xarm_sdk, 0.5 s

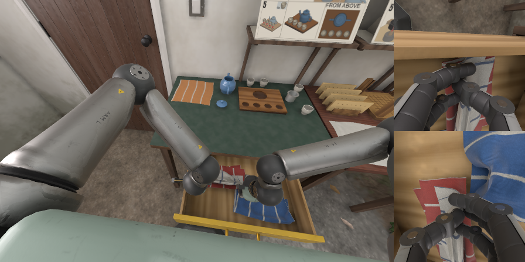R 354 -176 729, 34 0 -94, -94 0 -34, 0, tips 0 -3 141, 23 -3 142, 0 14 147, -23 0 143. L 355 33 724, 34 0 -94, 94 0 34, 0, tips 0 -1 141, 23 10 141, 0 -18 146, -23 -2 144. Base. Camera 130 9 1374, 62 8 -78, 13 -99 0
right.set_servo_cartesian([354.3, -175.8, 728.9, -159.8, 0.0, -89.7])
right.set_gripper_position(0)
right.move_thumb(0.0, -2.7, 140.7)
right.move_index(23.0, -3.4, 141.7)
right.move_middle(0.0, 14.0, 147.3)
right.move_ring(-23.0, 0.3, 143.4)
left.set_servo_cartesian([355.1, 33.0, 724.1, 160.1, -0.1, 90.1])
left.set_gripper_position(0)
left.move_thumb(0.0, -0.5, 141.4)
left.move_index(23.0, 10.0, 141.1)
left.move_middle(0.0, -17.5, 146.2)
left.move_ring(-23.0, -2.3, 144.4)
base.move(0.0, 0.0, 0.0)

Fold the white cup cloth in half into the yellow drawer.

right.set_servo_cartesian([384.3, -175.2, 762.7, -159.9, 0.1, -89.7])
right.move_thumb(0.0, 7.9, 134.7)
right.move_index(23.0, -3.5, 141.7)
right.move_middle(0.0, -1.6, 141.3)
right.move_ring(-23.0, -2.5, 141.4)
left.set_servo_cartesian([384.8, 33.6, 760.8, 160.1, -0.1, 90.2])
left.move_thumb(0.0, -12.1, 133.7)
left.move_index(23.0, 9.8, 140.6)
left.move_middle(0.0, -6.8, 142.3)
left.move_ring(-23.0, 3.0, 141.3)
base.move(0.0, -0.2, 0.0)
